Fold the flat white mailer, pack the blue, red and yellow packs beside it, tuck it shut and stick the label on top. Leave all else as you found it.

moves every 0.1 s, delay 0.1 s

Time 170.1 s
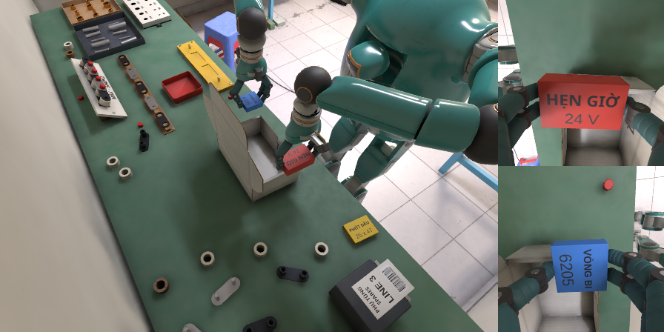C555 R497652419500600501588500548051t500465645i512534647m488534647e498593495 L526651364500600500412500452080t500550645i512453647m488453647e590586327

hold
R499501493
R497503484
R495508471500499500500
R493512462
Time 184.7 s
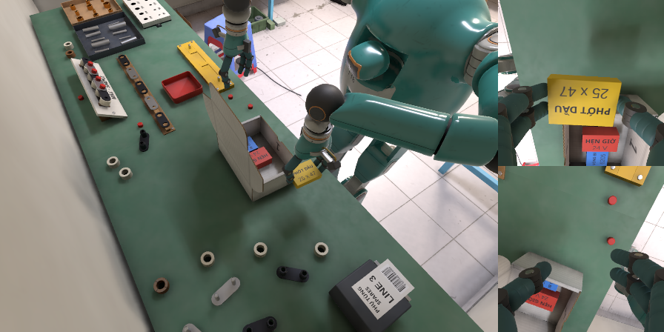C555 R485645437495600497558505581065t500458645i512540647m488540647e500590513 L527655359500600500412500453070t500546645i512459646m488459647e590589327

L461505528500498500500
L468513522
L477522514
L488531506
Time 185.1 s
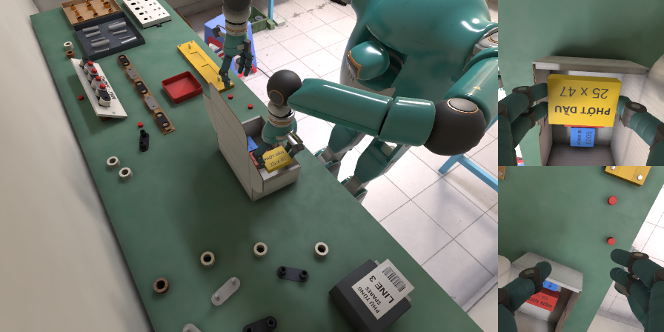C555 R485645437495600497558505581065t500458645i512540647m488540647e500590513 L511659370501600500413501451070t500546645i512459646m488459647e576594338

L495536502
L499535501
L500531500
L501524500
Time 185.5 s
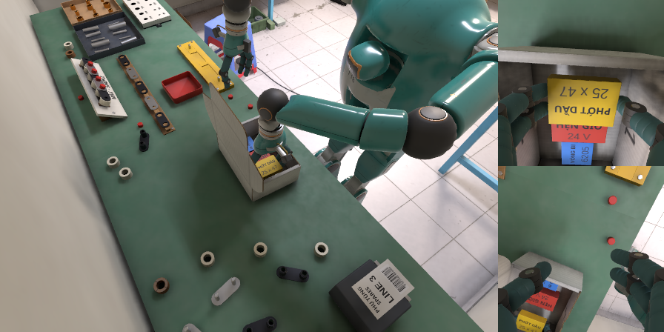C555 R485645437495600497558505581065t500458645i512540647m488540647e500590513 L509674371501600500413500451070t500546645i512459646m488459647e574602339

L501519500
L500511500
L500507500
hold
